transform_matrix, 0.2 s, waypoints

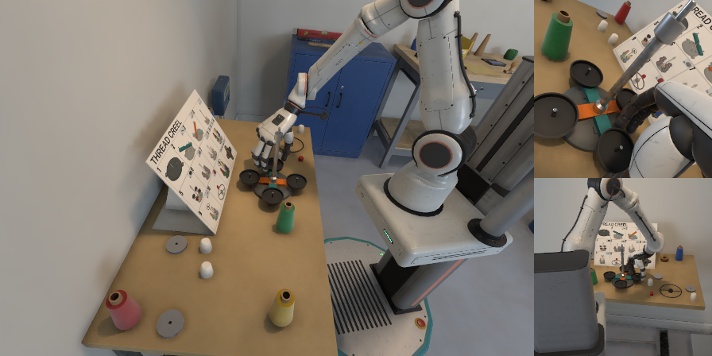R 421 -297 55, 0 -1 -100, 88 47 -1, 79, tips 21 14 177, 34 114 178, 9 114 178, -14 61 80, -31 59 73. Base. Camera 634 458 666, -18 -72 -66, -98 18 8
matrix: -0.471 0.882 -0.004 0.421 0.882 0.471 -0.006 -0.297 -0.003 -0.006 -1.000 0.055; gripper: 0.079; thumb: 0.021 0.014 0.177; index: 0.034 0.114 0.178; middle: 0.009 0.114 0.178; ring: -0.014 0.061 0.080; little: -0.031 0.059 0.073
base: 0.000 0.000 0.000

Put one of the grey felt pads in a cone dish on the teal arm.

matrix: -0.472 0.882 -0.004 0.421 0.882 0.472 -0.006 -0.298 -0.003 -0.006 -1.000 0.062; gripper: 0.086; thumb: 0.021 0.012 0.177; index: 0.034 0.119 0.178; middle: 0.009 0.119 0.178; ring: -0.014 0.059 0.085; little: -0.031 0.057 0.079
